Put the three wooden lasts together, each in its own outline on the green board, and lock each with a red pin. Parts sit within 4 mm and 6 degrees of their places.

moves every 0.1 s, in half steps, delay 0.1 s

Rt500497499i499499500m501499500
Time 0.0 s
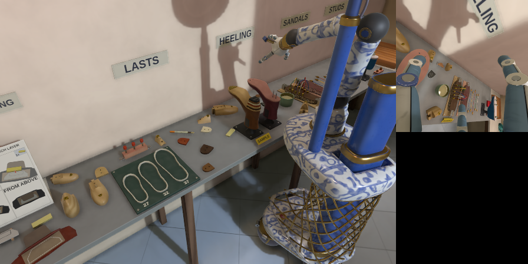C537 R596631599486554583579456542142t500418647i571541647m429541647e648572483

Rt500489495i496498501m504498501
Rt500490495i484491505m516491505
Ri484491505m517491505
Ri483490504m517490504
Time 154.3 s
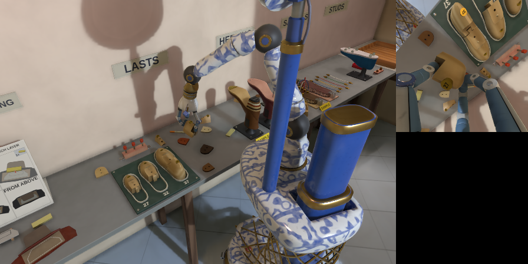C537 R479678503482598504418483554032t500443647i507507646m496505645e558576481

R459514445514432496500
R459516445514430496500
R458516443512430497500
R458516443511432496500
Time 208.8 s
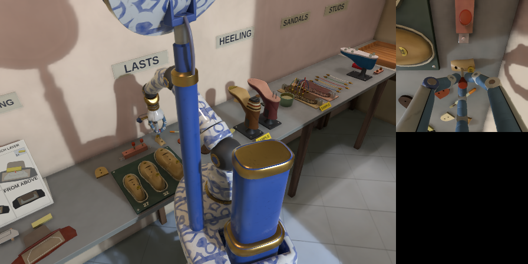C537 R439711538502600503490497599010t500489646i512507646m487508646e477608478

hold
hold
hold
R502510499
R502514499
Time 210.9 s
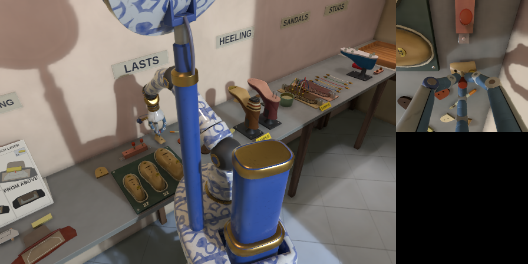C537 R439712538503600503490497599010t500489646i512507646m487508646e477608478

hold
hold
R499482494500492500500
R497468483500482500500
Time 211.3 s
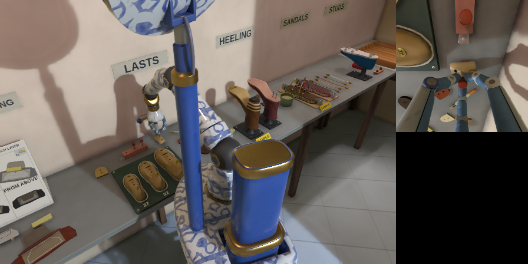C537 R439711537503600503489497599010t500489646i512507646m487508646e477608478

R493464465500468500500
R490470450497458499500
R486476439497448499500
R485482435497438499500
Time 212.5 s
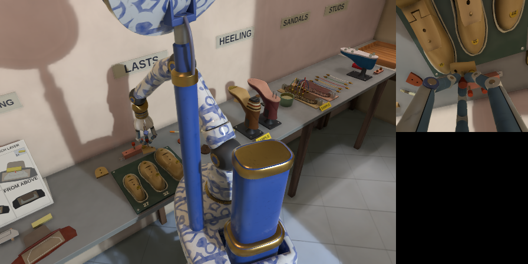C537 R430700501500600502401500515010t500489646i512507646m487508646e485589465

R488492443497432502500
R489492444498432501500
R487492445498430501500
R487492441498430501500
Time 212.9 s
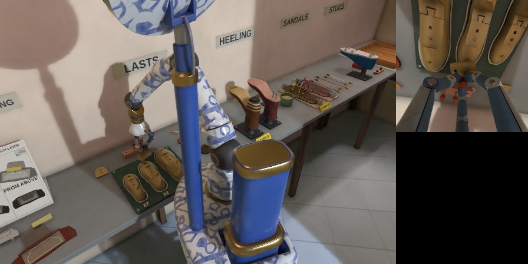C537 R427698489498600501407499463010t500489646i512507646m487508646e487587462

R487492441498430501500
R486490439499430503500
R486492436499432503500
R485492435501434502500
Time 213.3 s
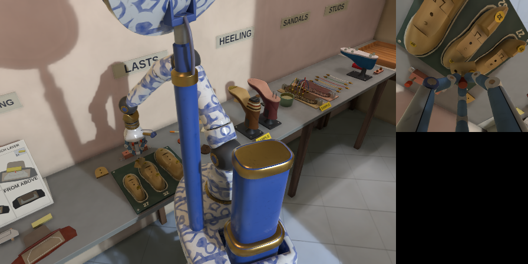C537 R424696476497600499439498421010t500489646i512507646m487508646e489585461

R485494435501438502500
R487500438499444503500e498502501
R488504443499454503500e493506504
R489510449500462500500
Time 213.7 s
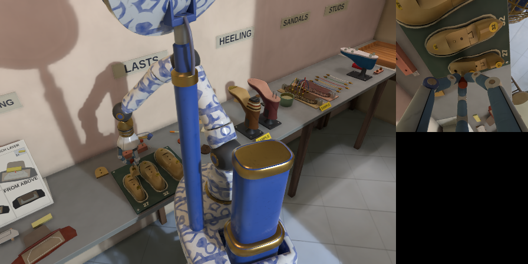C537 R421696460496600499483498401010t500489646i512507646m487508646e488584459

R492516463500470500500
R496520477498480501500
R498514489498490501500
R498506497
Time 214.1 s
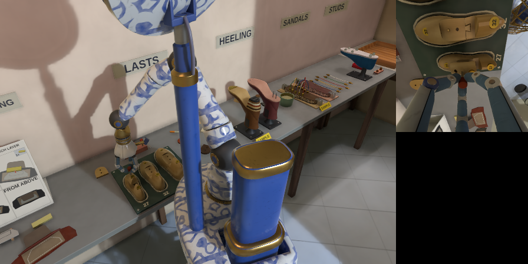C537 R419699455496600498499498400010t500489646i512507646m487508646e485586460

hold
hold
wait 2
R504500495t500521488i469486477m530482476
R508502491
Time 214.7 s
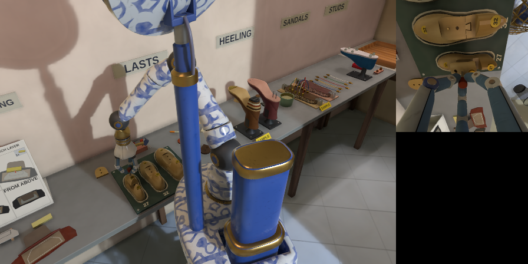C537 R419700454496600498500498400010t500489646i512507646m487508646e485586460

R509506488
R507510489499500498500
R505514493
R502516496
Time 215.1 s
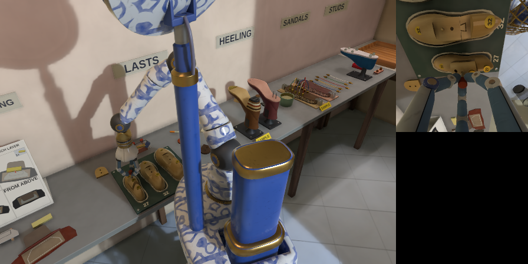C537 R421702452497600497500497400010t500488646i512507646m487508646e485586460

R502514499
R500512500
R500508500
R500506500
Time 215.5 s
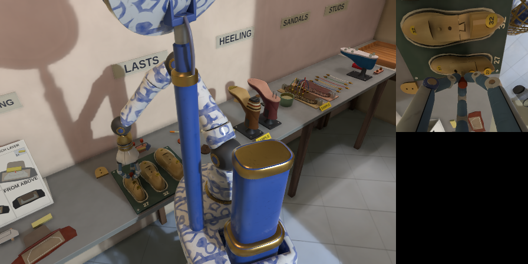C537 R421705452497600497500497400010t500488646i512507646m487508646e483587460

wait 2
R500506500
R500508500
R502512499
R502514499
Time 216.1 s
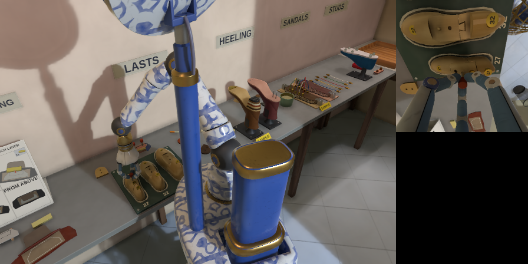C537 R421705452497600497500497400010t500488646i511507646m487508646e483588460

R502516499
R502516499
hold
hold
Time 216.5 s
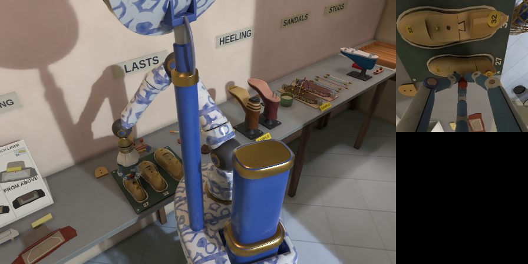C537 R421707452497600497500497400010t500488646i511507646m487508646e482589461

hold
Rt500490499i504503499m497502499
Rt500492498i506504499m494504499
Rt500492498i506504499m494504499
Rt500489500i506504499m494504499
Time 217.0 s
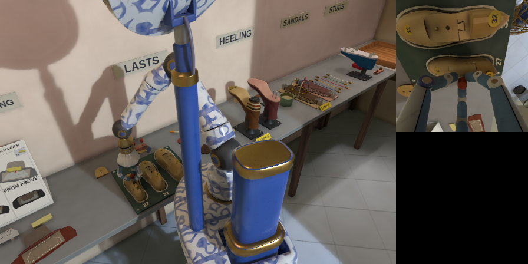C537 R421708451497600497500497400019t500482644i515509645m484509644e481589461

R500500500t500494502i507504501m494503501
Ri505502502m497502502
Ri503501502m499500502
Rt500501501
hold
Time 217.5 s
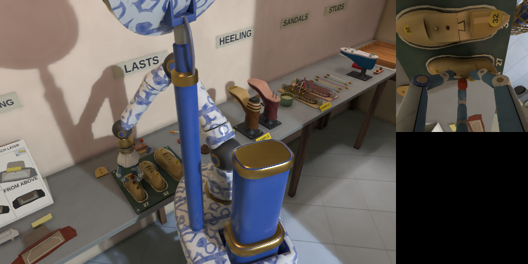C537 R421708452497600497500497400034t500475646i522513646m478513646e481589461

hold
hold
R500482500t500501500i498499500m501499500
R500462504500502500500t500503499i497498499m502499499
R497454523500510500500t500507497i492496497m507496497
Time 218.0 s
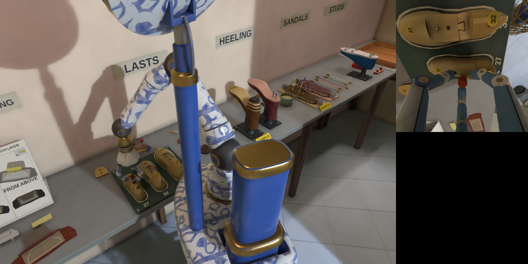C537 R421706452497600497500497400032t500476647i521512646m479512646e482588461

R491458544499524498500t500501500i499500500m501500500
R484476572498540497500t500503499i496498499m504498499
R480496593500554496500t500497502i503501502m497502502
R479510600501564497500
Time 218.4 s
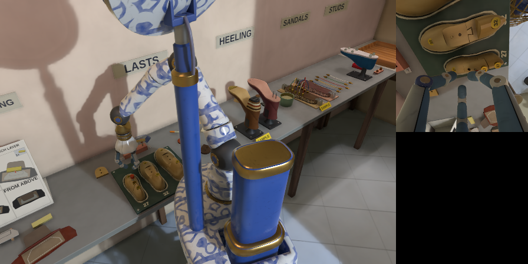C537 R419699464498600497477497403024t500480645i517510645m483510645e486587461

R481514594501568497500t500497501
R481514592501568497500
R482516589503568498500
R482516589503568498500
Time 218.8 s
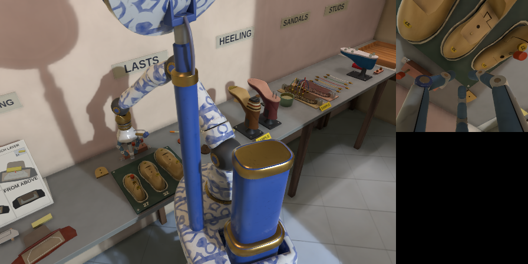C537 R415701485499600498432498427029t500477646i519511646m480512646e481593467

R480514590502566499500
R481514587502560499500
R483514582503552498500
R485512574503542498500
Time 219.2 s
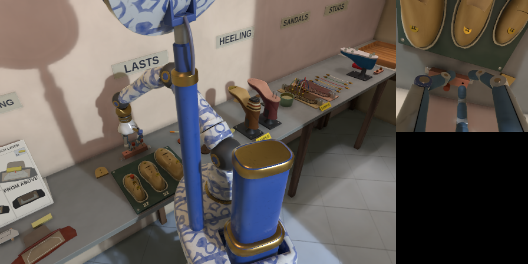C537 R411705504500600499406500466029t500477646i520511646m480512646e476602472

R488512563503532501500
R490508547503522501500
R492504535503514501500
R495502519
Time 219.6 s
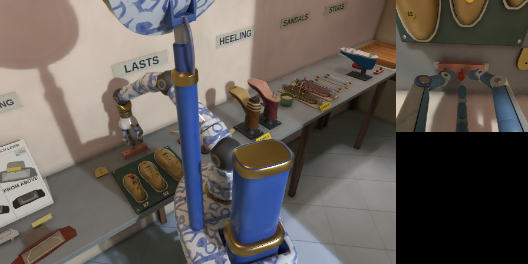C537 R408707516501600500401500488029t500477646i520511646m480512646e471612476

R500502507500502500500
hold
hold
R501504497
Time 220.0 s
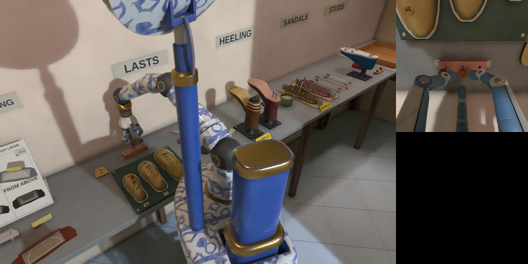C537 R408707518501600499401501490029t500477646i520511646m480512646e470614477

R501510497
R501516497501500502500
R501520497
R500520500
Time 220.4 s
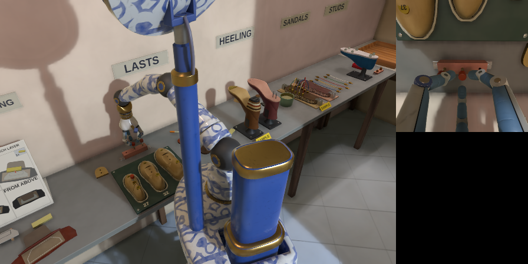C537 R408710517500600500401500490029t500477646i520511646m480512646e470614477

R500518500
R500514500
R500510500
hold
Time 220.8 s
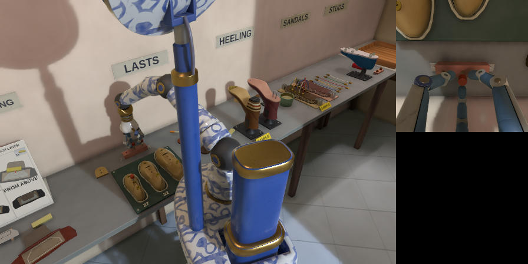C537 R408714517500600500401500490029t500477646i520511646m480512646e470616478

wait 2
R499500498t500505500i496498500m504498500
R499502498
Rt500505500i496498500m504498500
Rt500505500i496498500m504497500
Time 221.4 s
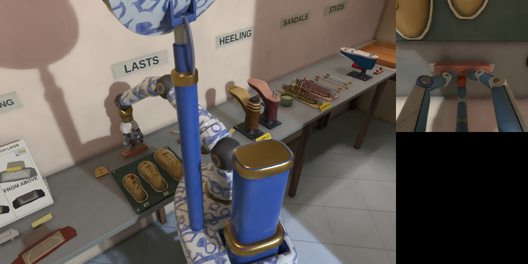C537 R408714517500600500401500490024t500480646i517510647m482510646e469616478

Rt500505500i496498500m504497500
Rt500505500i496498500m504497500
Rt500505500i495497500m504498500
Rt500505497i493496496m507496496
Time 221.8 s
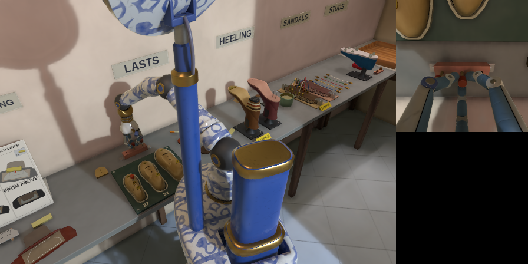C537 R408714517500600500401500490015t500486647i514508647m486508647e469616478

Rt500514492i481489488m518489488
Rt500522486i472483478m528484478
Rt500524485i471483476m529484477
hold
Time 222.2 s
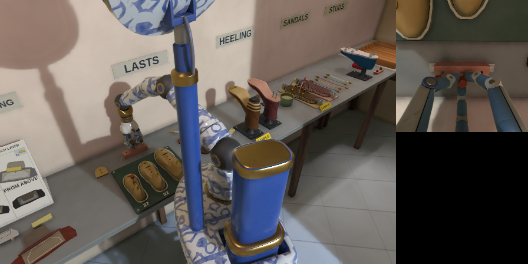C537 R408714517500600500401500490011t500488646i512507646m488507646e469616478

Rt500522486m528484478
hold
hold
R500480500
R501458497
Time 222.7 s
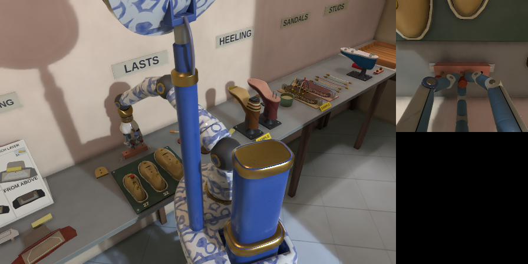C537 R408714517500600500401500490011t500488646i512507646m488507646e469616478

R509446488
R518444476
R530460460
R535482452
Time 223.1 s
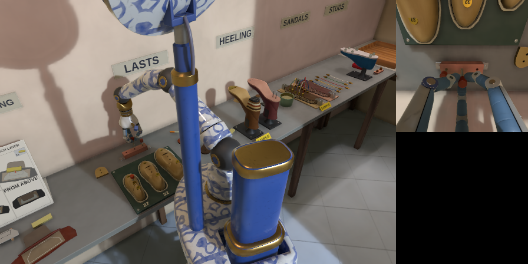C537 R411702512499600500401499490011t500488646i512507646m488507646e474605474

R531494457
R523498468
R512500484
hold
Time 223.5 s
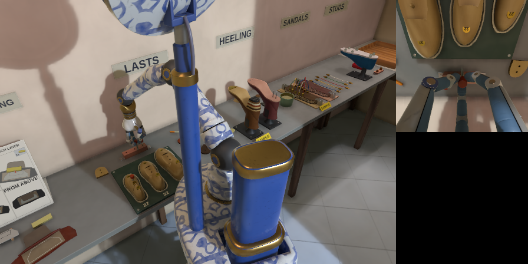C537 R416702505499600501401500490011t500488646i512507646m488507646e478599470

R500500500
hold
B500499500
B503491500
B508477500
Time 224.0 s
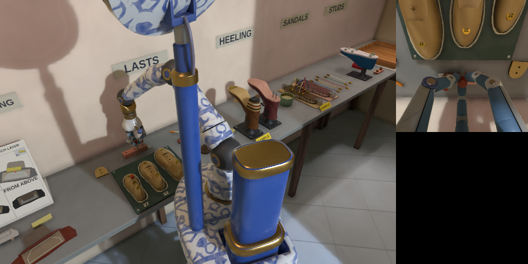C537 R416702505500600500401500490011t500488646i512507646m488507646e478599470

B513463500
B515456500
B514457501
B511466501
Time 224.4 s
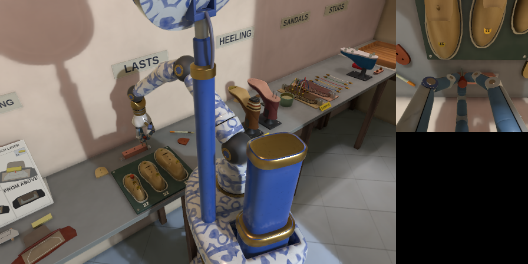C537 R429702514500600500401500490011t500488646i512507646m488507646e490599479

R499500498 B507480500
hold
hold
hold
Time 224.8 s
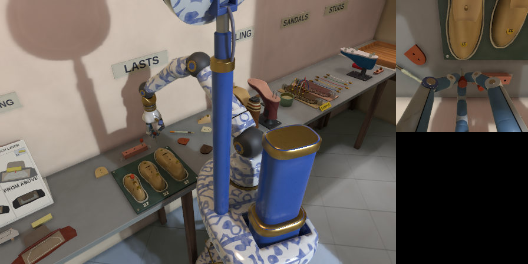C537 R437702520500600500401500490011t500488646i512507646m488507646e499599485

hold
hold
hold
R511500512500502500500
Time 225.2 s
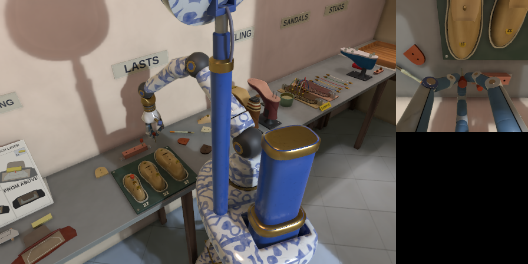C537 R437702519500600500401500490011t500488646i512507646m488507646e498599485

R525500527
R537500541500504500500
R547498549500508500500
R558498561500510500500
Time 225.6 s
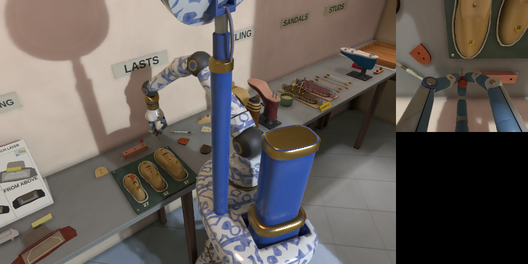C537 R441702525500600500400500492011t500488646i512507646m488507646e501599487

R567500572500512500500m528485479
R574502580500516500500
R576500583500518500500
R579500584502520499500
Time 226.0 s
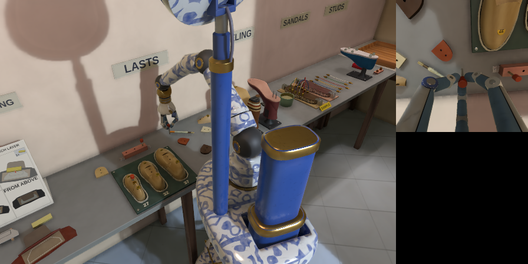C537 R458702542499600500400499503011t500488646i512507646m488507646e510600494

R579500584502520499500
R579500584500520500500
R579500584500520500500
R576500583502518499500
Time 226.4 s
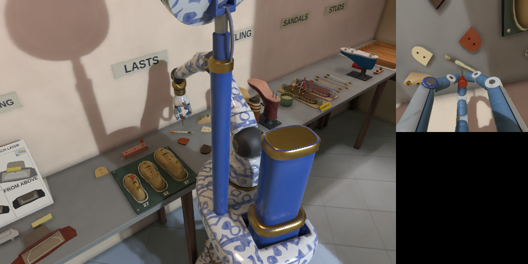C537 R473702558500600500401500516011t500488645i512507646m488507646e516603499

R574500580502516499500
R567500572500514500500
R560502564500512500500
R549502553502508499500
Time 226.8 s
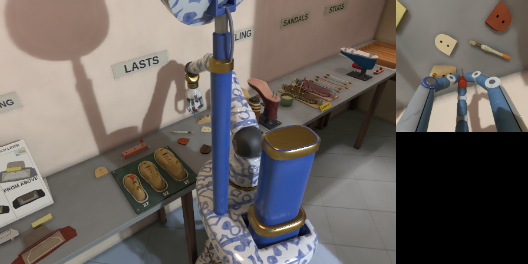C537 R491702577500600499404500530011t500488645i512507646m488507646e523614508

R541500543502506499500
R531500533
R522500526502502499500
R511498515
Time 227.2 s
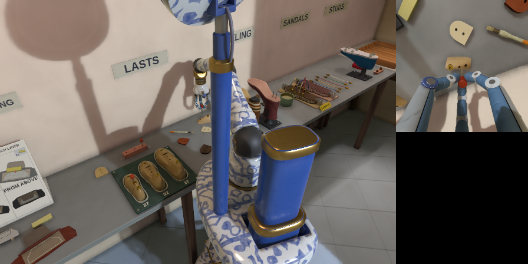C537 R499702585500600500406500533011t500488645i512507646m488507646e525619511

hold
hold
R503506501
R504510502499500503500
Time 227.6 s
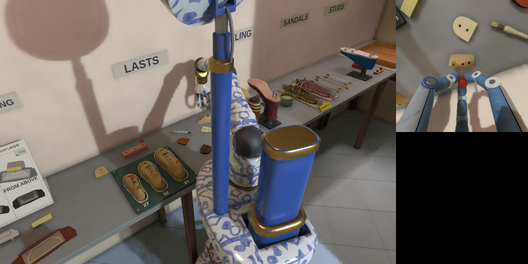C537 R500702587500600500406500534011t500488645i512507646m488507646e525621512

R503512501
R502512499
R500512500
R500510500
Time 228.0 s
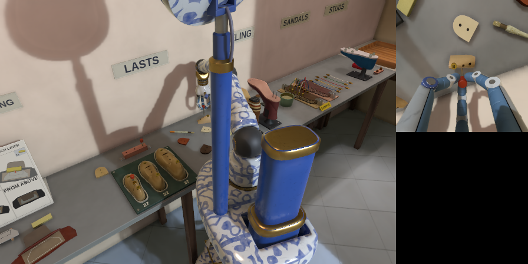C537 R501705587499600500406499534011t500488645i512507646m488507646e526622513

R500506500
R500504500
hold
R500502500
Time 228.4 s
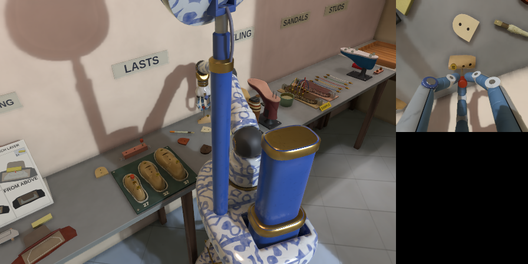C537 R501707587499600500406499534011t500488645i512507646m488507646e526623513

hold
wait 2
R497500495
R495500491
R496502493
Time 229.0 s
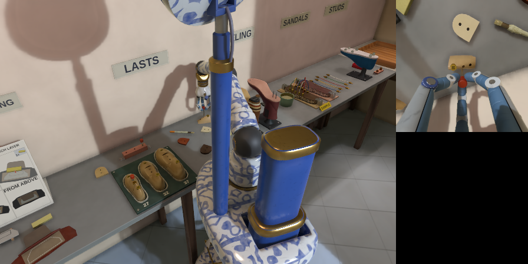C537 R500707587499600500406499534011t500488645i512507646m488507646e526622513

R498506497i471483476
R500510500
R500510500
R500510500
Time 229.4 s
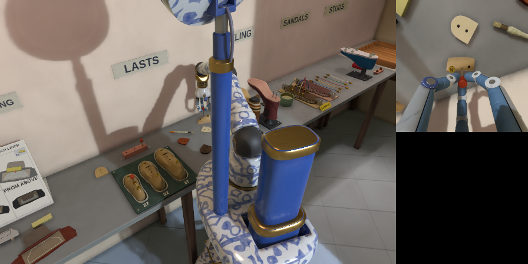C537 R500708586499600500406499534011t500488645i512507646m488507646e526622513

R500510500
R500512500
R500516500498500501500
R499518498
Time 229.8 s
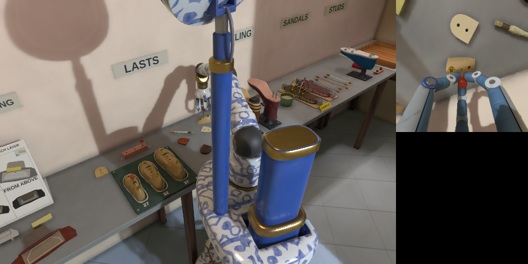C537 R500709586499600500406499534010t500488645i512507646m488507645e526623513

R501520497
R500520500
R500520500
R499520498
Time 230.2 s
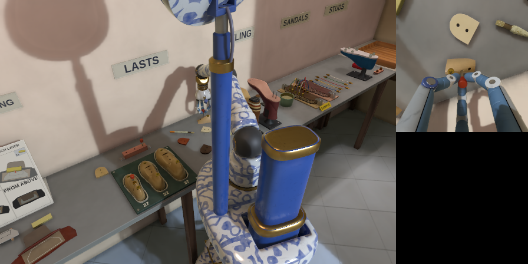C537 R500712586499600500406499534010t500488645i512507646m488507645e526624513

R499518498
R500516500
R500514500
hold
